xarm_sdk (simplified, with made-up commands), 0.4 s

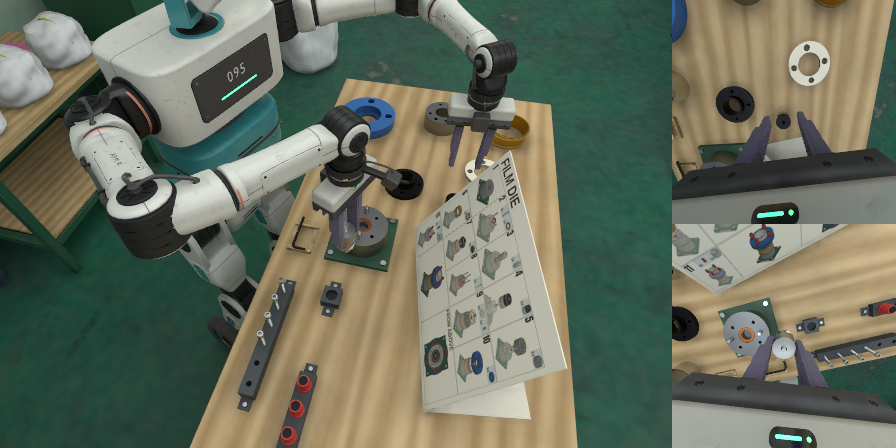R 445 -62 148, 0 0 -100, -4 -100 0, 39. L 551 280 128, 0 0 -100, 90 43 0, 49. Base. Camera 733 -474 824, -37 49 -79, 82 58 -3
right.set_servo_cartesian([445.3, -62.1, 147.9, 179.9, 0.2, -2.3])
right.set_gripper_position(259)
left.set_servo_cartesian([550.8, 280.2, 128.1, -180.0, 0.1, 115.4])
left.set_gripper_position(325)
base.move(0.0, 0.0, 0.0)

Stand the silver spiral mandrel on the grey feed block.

right.set_servo_cartesian([427.9, 26.4, 153.7, 180.3, 0.3, 5.1])
right.set_gripper_position(193)
left.set_servo_cartesian([550.7, 280.1, 128.4, -180.0, 0.2, 115.4])
base.move(0.0, -0.1, 0.0)
